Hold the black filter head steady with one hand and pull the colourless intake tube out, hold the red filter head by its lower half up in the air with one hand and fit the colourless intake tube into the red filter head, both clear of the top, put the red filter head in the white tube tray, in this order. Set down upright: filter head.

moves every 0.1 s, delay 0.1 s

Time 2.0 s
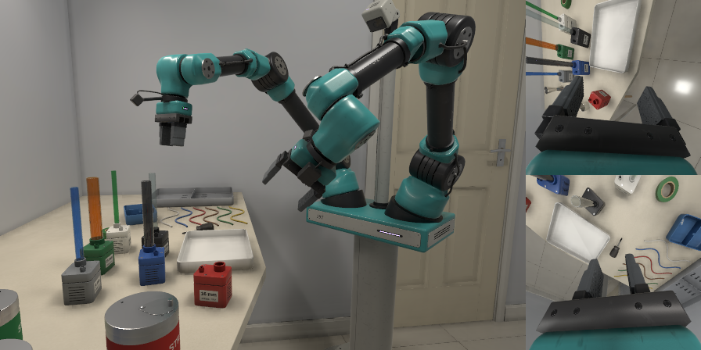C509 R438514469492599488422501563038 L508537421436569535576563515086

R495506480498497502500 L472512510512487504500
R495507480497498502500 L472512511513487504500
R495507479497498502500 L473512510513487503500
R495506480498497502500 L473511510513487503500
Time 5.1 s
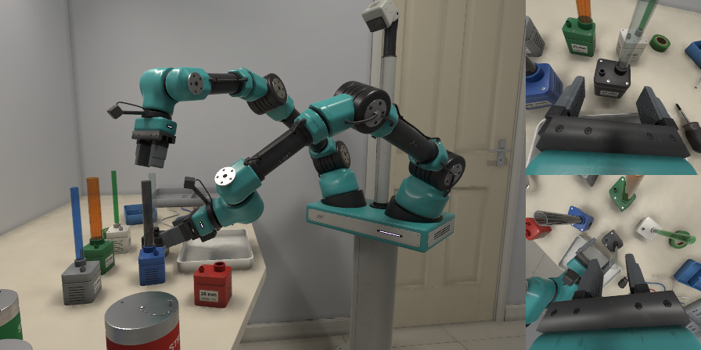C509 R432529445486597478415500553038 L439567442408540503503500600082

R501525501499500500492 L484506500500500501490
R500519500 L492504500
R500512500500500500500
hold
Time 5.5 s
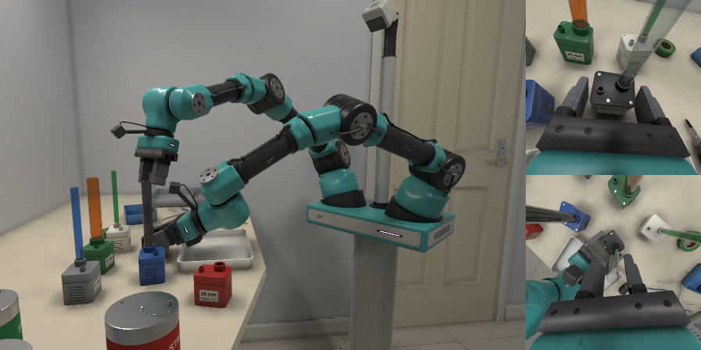C509 R432536445486597478415500553030 L435569442408539503503500600072

R500502500
hold
R500500500500500500470 L500500499500500500474
hold
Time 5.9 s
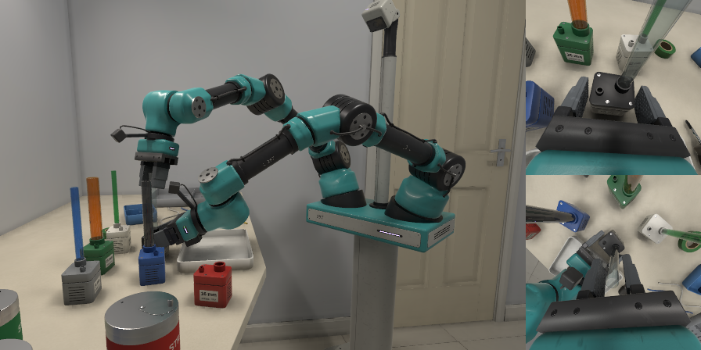C509 R432537445486597478415500553021 L435569442408539503503500600069

L500500500
hold
hold
hold
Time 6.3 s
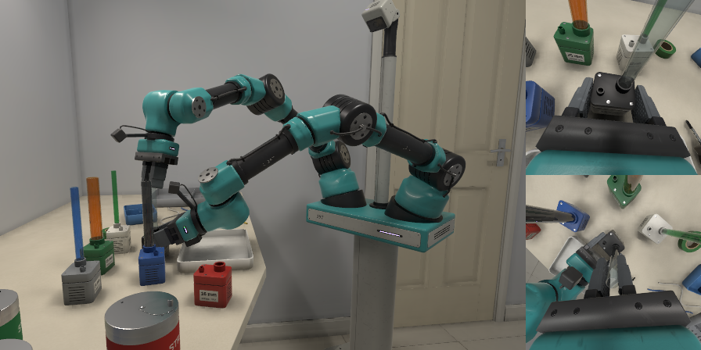C509 R432537445486597478415500553015 L435569442408539503503500600059

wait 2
R500498499500492500500 L500501500
R500497499500484500500 L500502500
R501495499500481500500 L500503500
R501493500499484500500 L500504501
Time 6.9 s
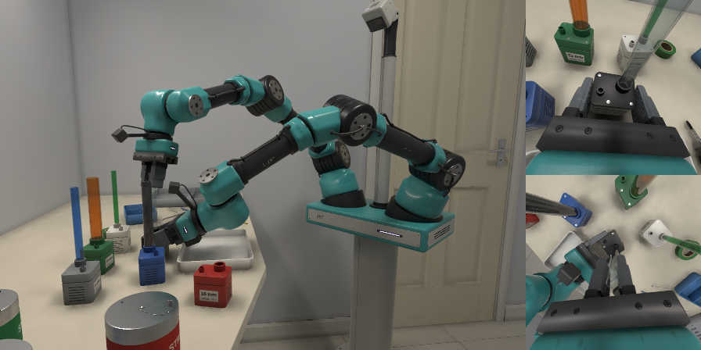C509 R433537445490597477407500537015 L434568442408539503503500600059

R500492500499497499500
R500491501499511499500
R500488500500517500500 L501504501
R500485501500518500500 L501503501499500498500
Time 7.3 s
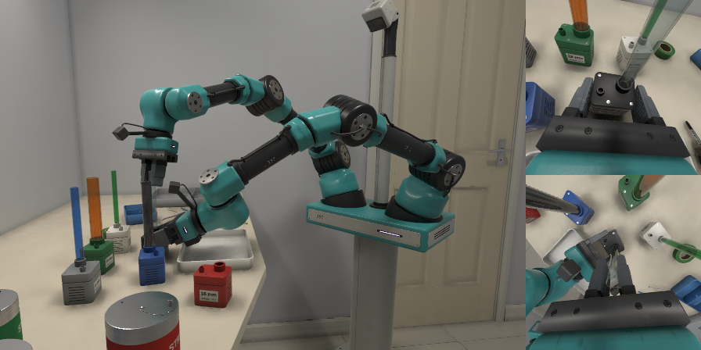C509 R432533445488597477412500547015 L434569442408539503503500600059

R500489500500512500500 L500501501
R500494500 L500500500
R500497500
hold
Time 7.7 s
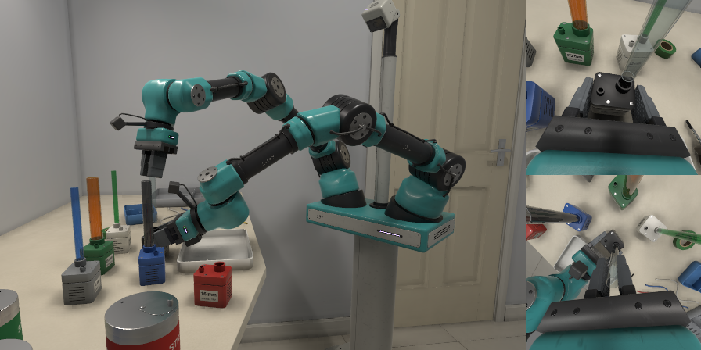C509 R432530445486597478415500553015 L434569442408540503503500600059

hold
hold
R500499500 L500500500500500500520
R500496500 L501499500
R500493500 L505497500
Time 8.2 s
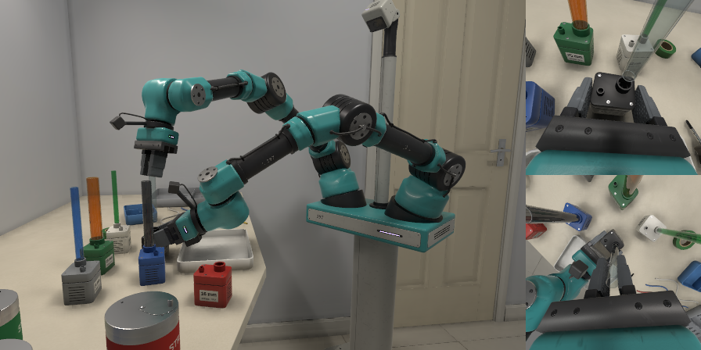C509 R432529445486597478415500553015 L435568442408539503503500600075

R500489500 L512493500
R500485500 L523488499
R500482500 L534484499
R500482500 L542482498
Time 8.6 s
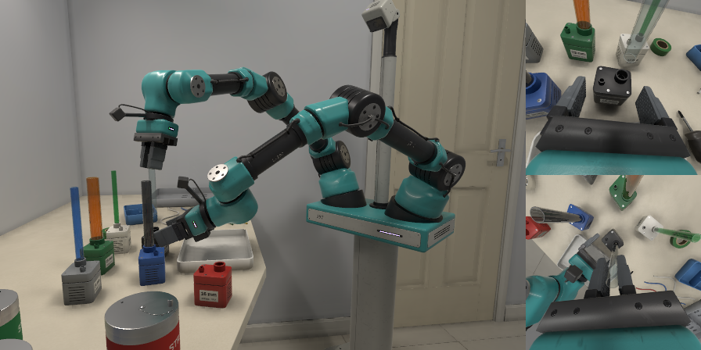C509 R433523445486597478415500553015 L446563442408540503503500600079

R499482500 L545482497
R500484500 L547483491500501500500
R500487500 L547485485500502500500
R500491499 L546488478
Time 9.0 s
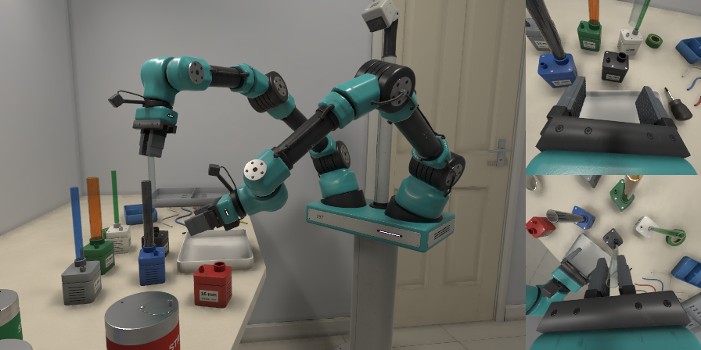C509 R432517445486597478415500553015 L464556438408540503504501600079

R500495499 L543490474501502499500
L542491472501503499500
L541491470500503499500
L539494468500503499500
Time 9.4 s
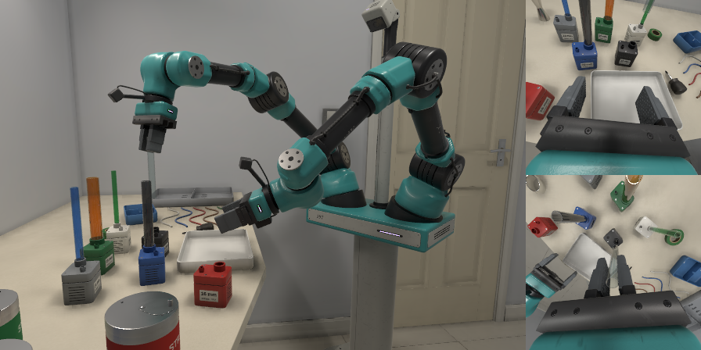C509 R432515445486597478415500553015 L484552424409540507507500600079

L538495466500503500500
L533500462500503499500
L525506458500503499500
L512514456500504499500
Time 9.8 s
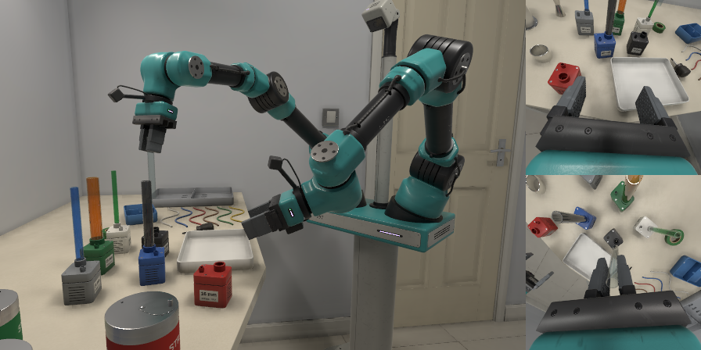C509 R432515445486597478415500553015 L496553407409541511512500599079

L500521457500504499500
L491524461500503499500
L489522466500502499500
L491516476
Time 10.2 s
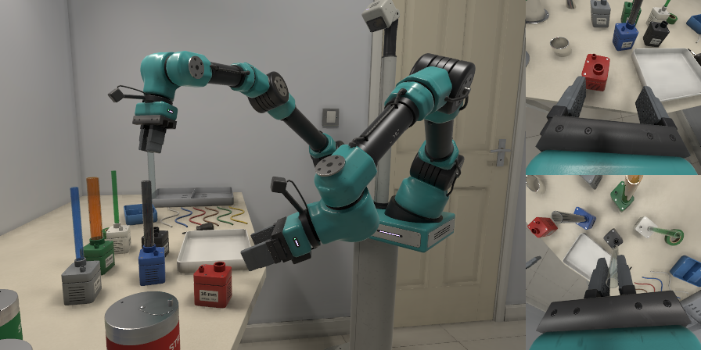C509 R432515445486597478415500553015 L494561392411542516517500599079

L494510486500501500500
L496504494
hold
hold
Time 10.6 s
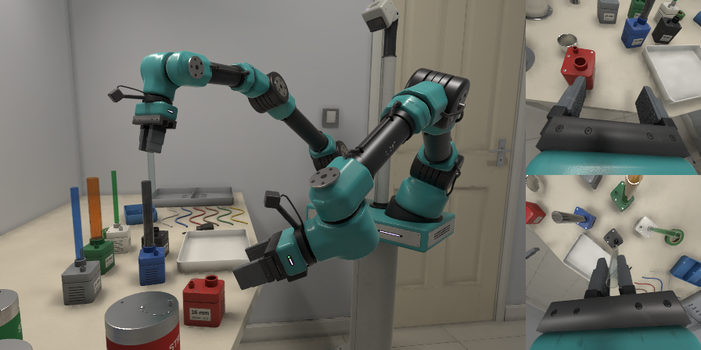C509 R432515445486597478415500553015 L492564389411542516518500598079

hold
hold
L499500493500499500496
L498500485499498500500
L498501475499497501500
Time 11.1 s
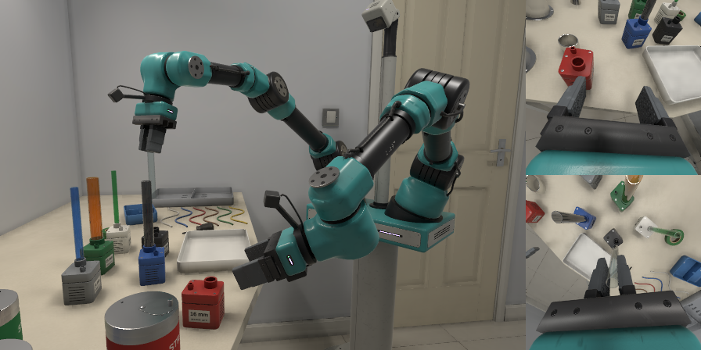C509 R432515445486597478415500553015 L492564387411542516517500599075

L497500468499496501500
L498501471499496501500
L498499482500497501500
L499500491
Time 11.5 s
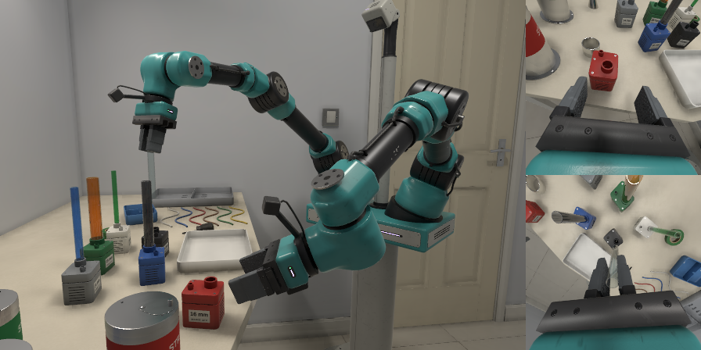C509 R432515445486597478415500553015 L491564375409541511512501599075

L499500497
hold
hold
hold
L495502500499500500496
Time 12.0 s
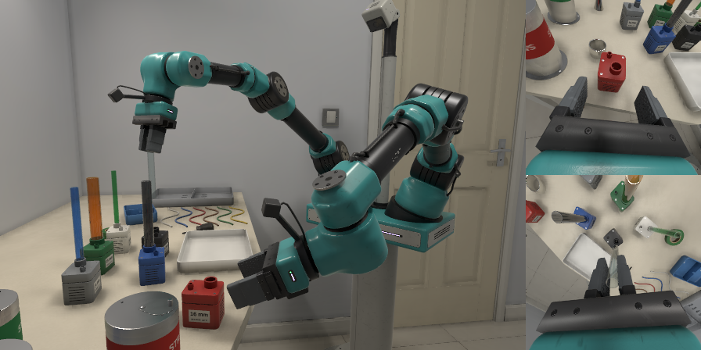C509 R432515445486597478415500553015 L490564374409541510511501599075

L488506500
L479512501
L472517500501499500500
L473518500
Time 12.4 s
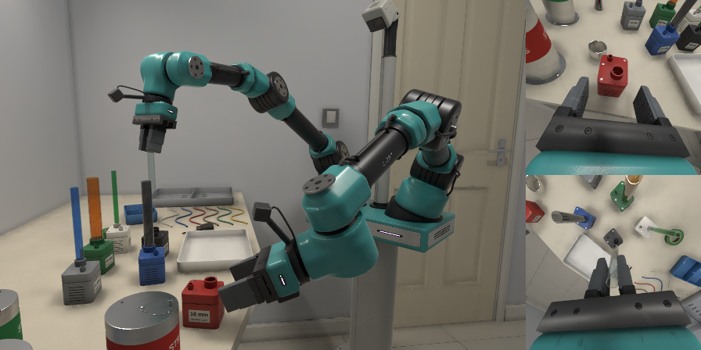C509 R432515445486597478415500553015 L482568374409541510511501599071

L478517500
L484514501
L489511501
L495505500
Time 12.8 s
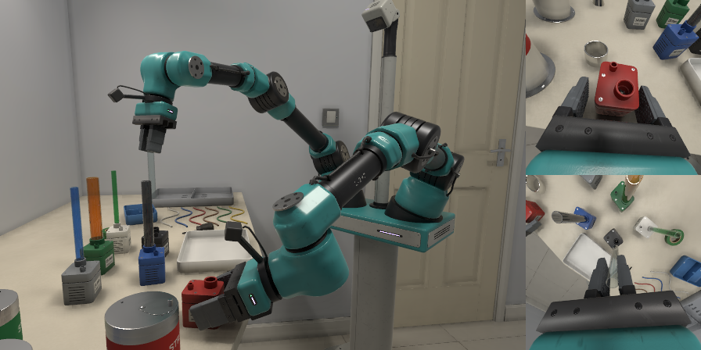C509 R432515445486597478415500553015 L475575374409541510511501599071

hold
hold
L501500500500500500464
hold
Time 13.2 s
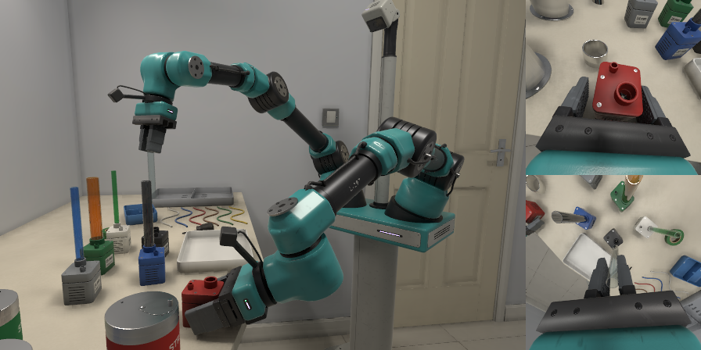C509 R432515445486597478415500553015 L474575374409541509511501599071

hold
hold
hold
hold
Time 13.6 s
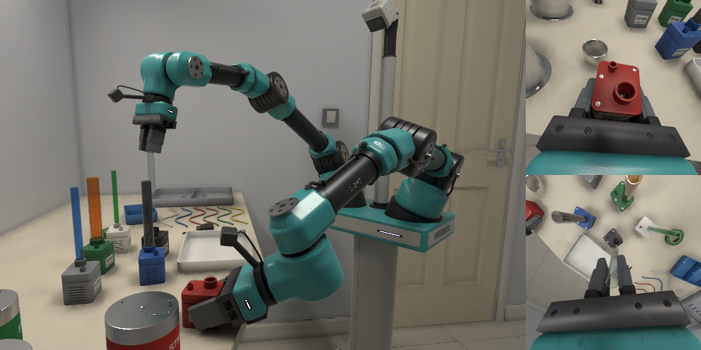C509 R432515445486597478415500553015 L474575374409541509511501599050

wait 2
R501499500 L499494499
R502496500 L499485500
R504492501 L499472503
R505490501 L499464509500502500500
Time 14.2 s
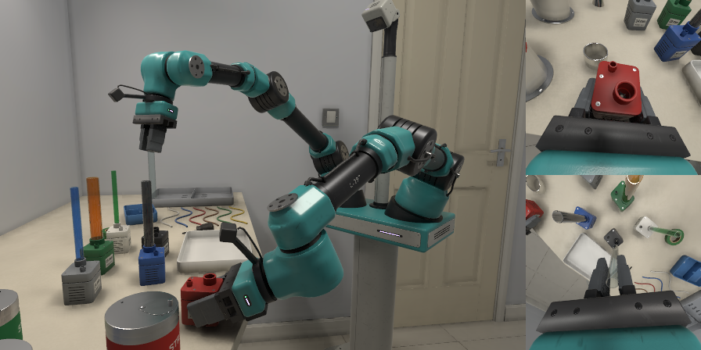C509 R433514445486597478415500553015 L474569375409541509511501599050

R508486501 L496468526500505500500
R512484500 L492479542500507500500
R518486501 L491489551500509500500
R524490501 L491493553500510500500
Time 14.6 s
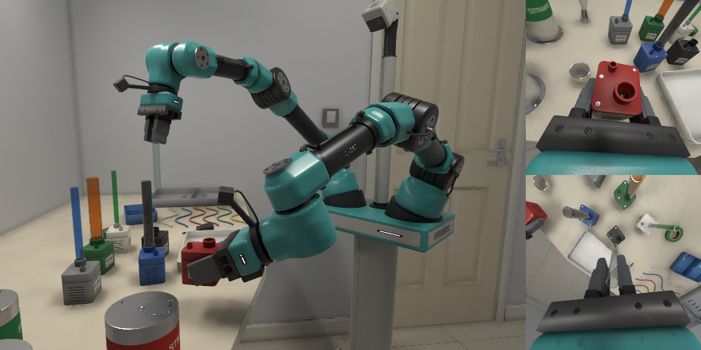C509 R439508445486597478415500553015 L471559390411541518520501598050

R527493502 L491496554500510500500
R528497502 L491496554500510500500
R528499501 L491497554500510500500
R528499501 L491496553500509500500
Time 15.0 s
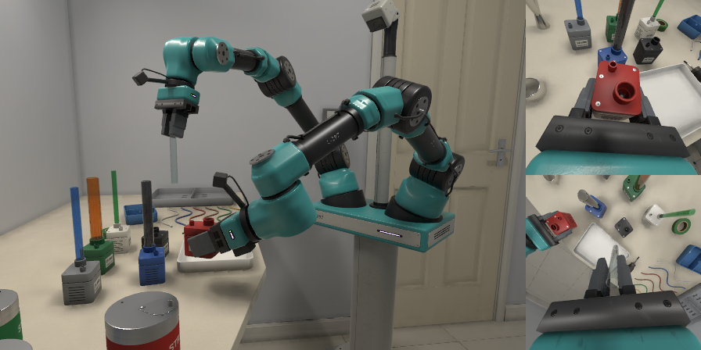C509 R451506446486597478415500553015 L468558414414541530534502594050

R527500502 L490496554500509500500
R527501502 L491496553500510500500
R523503501 L492497548500509500500
R520504501 L493497544501508500500
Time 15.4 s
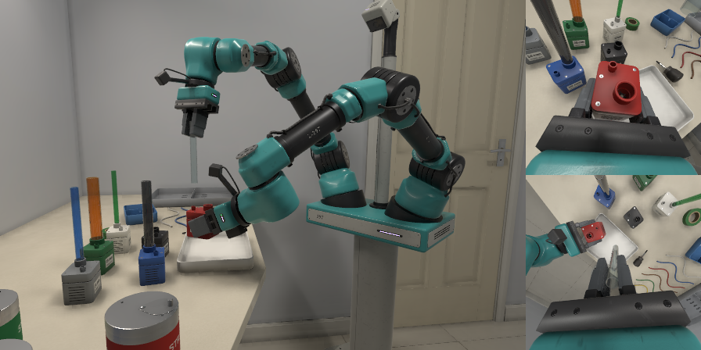C509 R461507446486597478415500553015 L464556434418541540545502589050

R512508501 L495497533501506500500
R506510501 L497498521500504500500
R502509500 L499499508
R500506500 L500500502
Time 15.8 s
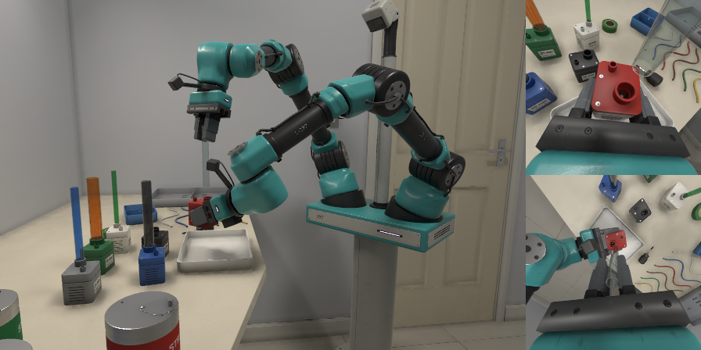C509 R465510446486597478415500553015 L462555446422541546552501586050

hold
R500501500
hold
hold
hold
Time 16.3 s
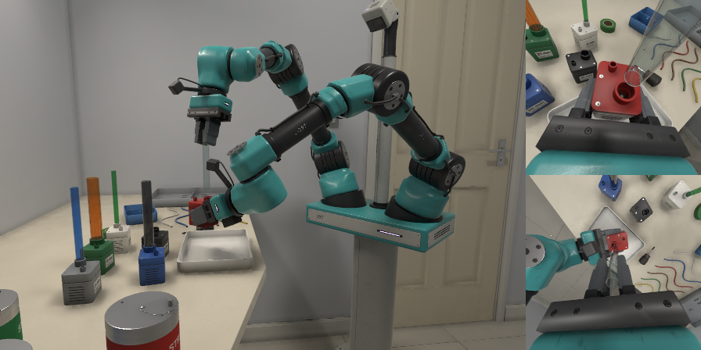C509 R465511446486597478415500553015 L462555446422541546552501586050

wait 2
R501502498
R503504497
R503505497
R501506499
R500507500
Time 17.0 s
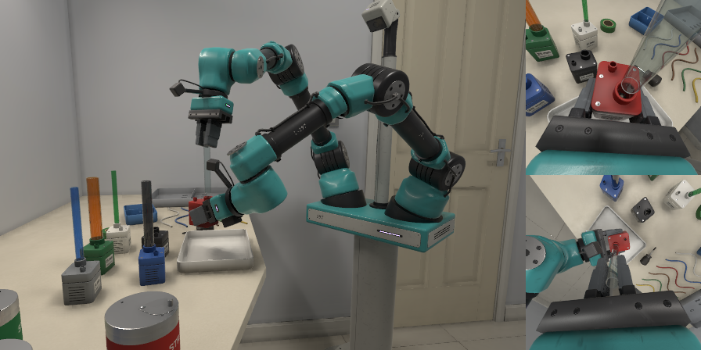C509 R466513445486597478415500553015 L462555446422541546552501586050

R500506500
R500505500
R500505500
hold
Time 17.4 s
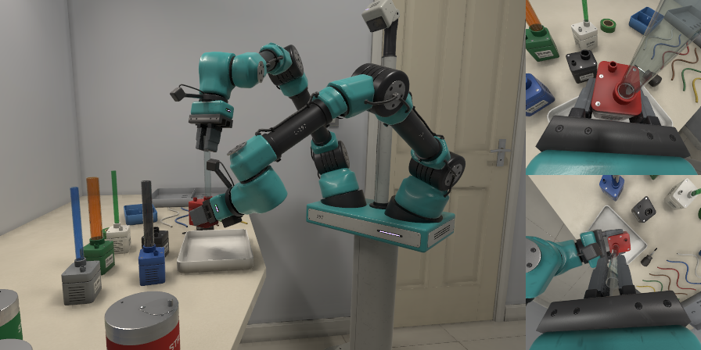C509 R466515445486597478415500553015 L462556446422541546552501586050

R500502500
hold
hold
R500504500500492500500
R501507500500484500500
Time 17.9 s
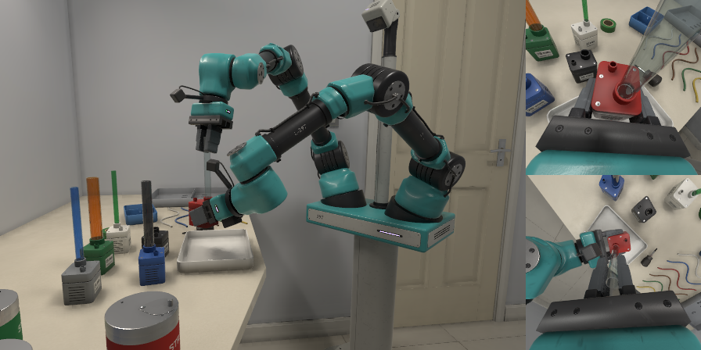C509 R466516445488597477411500546015 L462556446422541546552501586050

R501509500500482499500
R501509499500481499500 L500498500
R501509499500481499500
R502508499500484500500
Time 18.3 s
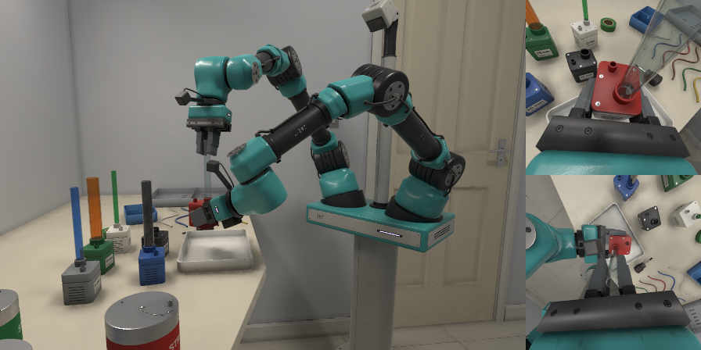C509 R466517445494597475403500524015 L462556446422541546551501586050

R501508500500497500500
R501508500500510499500
R500507500500517499500
R500507499500519499500
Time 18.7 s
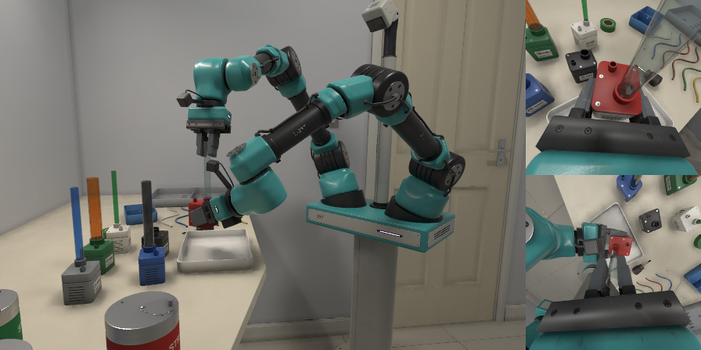C509 R466518445492597475405500531015 L462556447422541547552501585050

R500507499500519499500
R500506500500518500500
R500502500500511500500
R500499500500505499500
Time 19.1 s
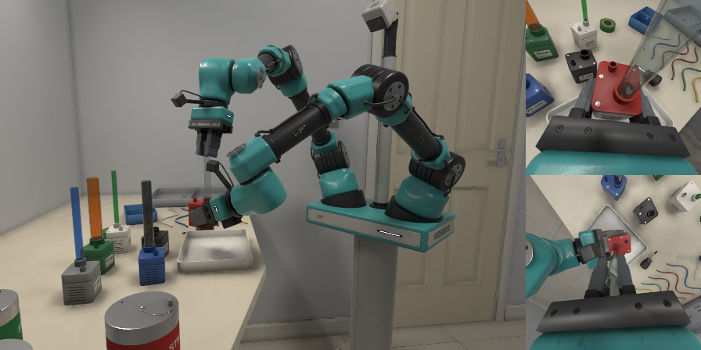C509 R466518445486596477415500552015 L462556446422541547552501585050

R500498499
R500498499
R500498500
hold
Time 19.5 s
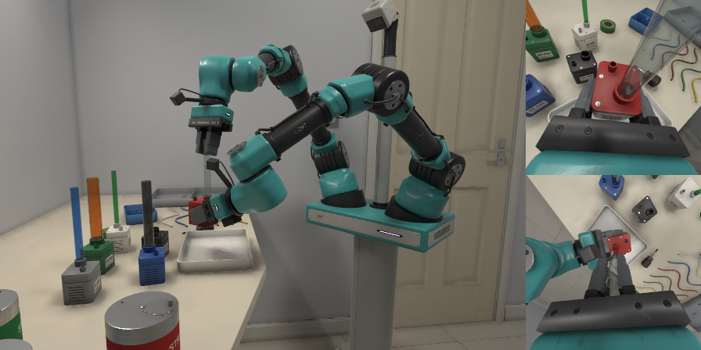C509 R466517445486597478415500553015 L462555446422541547552501586050

R500499500500500500500
hold
R500499500500500500515
hold
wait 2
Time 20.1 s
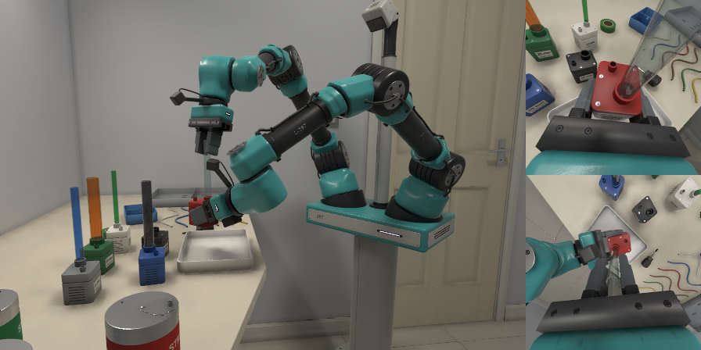C509 R466517445486597478415500553029 L462555446422541546552501586050

R500499500500500500508 L500500500
R500496500 L500505500
R500492502 L500512500
R499487509 L500523500
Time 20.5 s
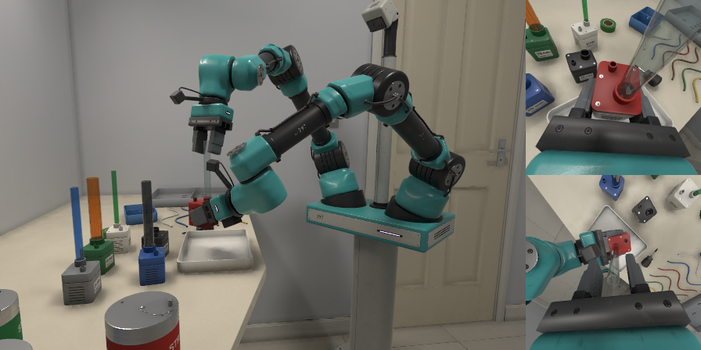C509 R466516445486597478415500553038 L462557446422541546552501586050

R498484517 L500532500
R498486523 L500533500
R498490525 L500528500
R498494520 L500519500
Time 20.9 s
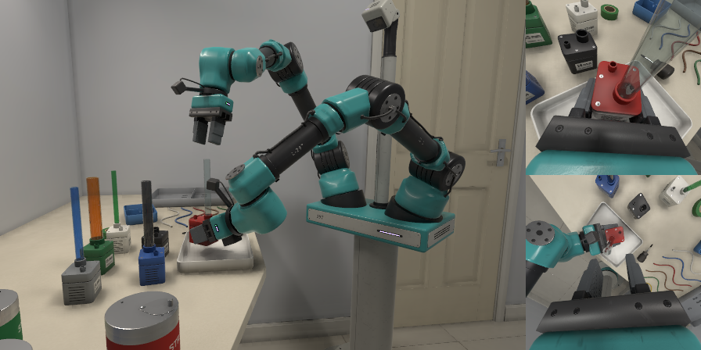C509 R465510453486596478415500553038 L462570446422541547552501586050

R499497512 L500511500
R500498506 L501504499
hold
R500500500 L500500500
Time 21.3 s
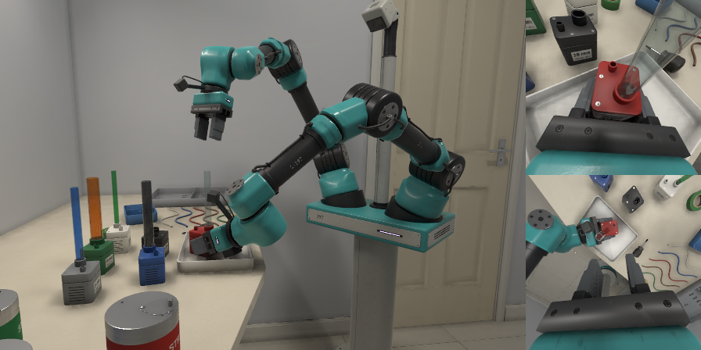C509 R465508458486597478415500553038 L462574446422541546551501586050

hold
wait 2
L500500500500500500516
hold
hold
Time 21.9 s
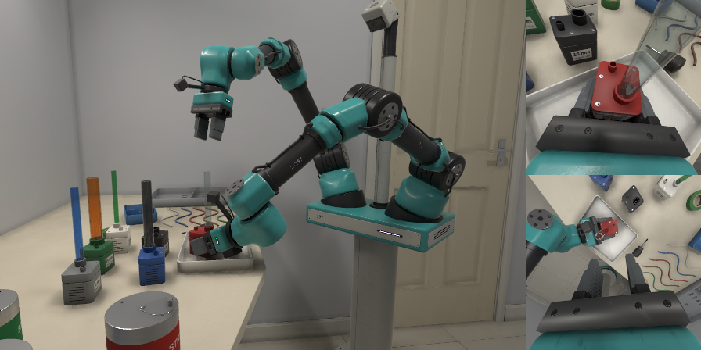C509 R465508458486597478415500553038 L462574446422541546552501586063

hold
L501497500500500500508
L502490499
L507481496
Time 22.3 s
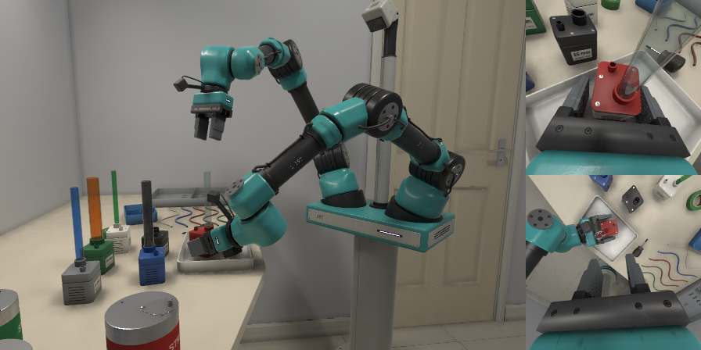C509 R465508458486597478415500553038 L463573446422541546552501586074

L516473490
L526473484
L534478480
L532486482
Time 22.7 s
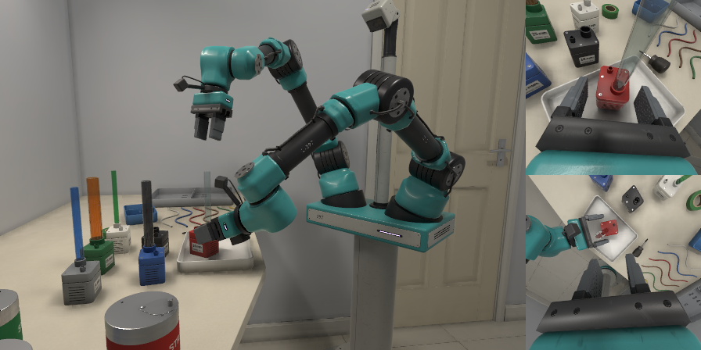C509 R465508458486597478415500553038 L471563441422541546551501586074

L523491486
L512496493
hold
hold
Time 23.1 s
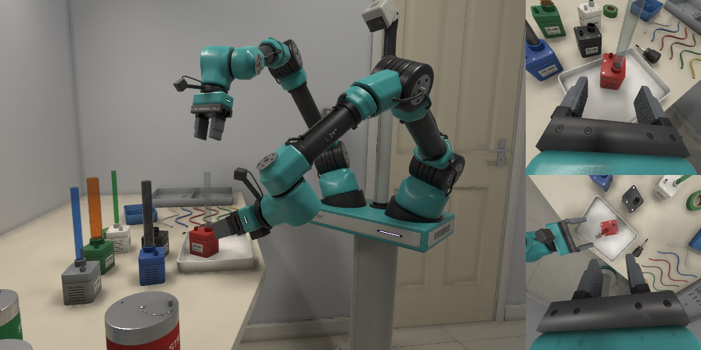C509 R465508458486597478415500553038 L480559436422541546551501586074

hold
hold
hold
hold
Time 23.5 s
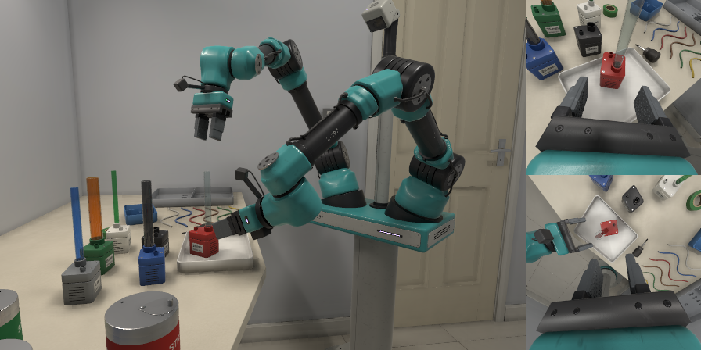C509 R465508458486597478415500553038 L479559436422541546552501586074

hold
hold
hold
hold
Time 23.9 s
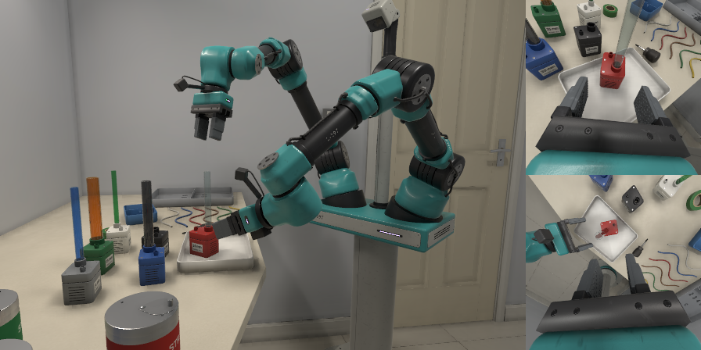C509 R465508458486597478415500553038 L479559436422541546552501586074

done
